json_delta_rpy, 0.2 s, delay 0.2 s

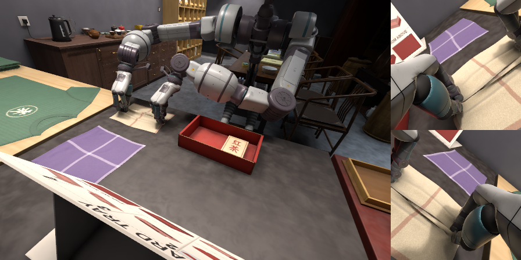R 674 -489 840, 0 0 -100, 99 17 0, 0, tips 16 46 153, 26 61 154, 6 63 154. L 670 -295 841, 0 -1 -100, -99 12 -1, 0, tips 21 -45 154, 30 -62 155, 5 -62 154. Base. Camera 1273 85 1271, -78 -27 -56, -38 92 10

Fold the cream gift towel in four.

{"right": {"position": {"x": 1.2, "y": -0.5, "z": 8.1}}, "left": {"position": {"x": 1.2, "y": -0.5, "z": 7.3}}}
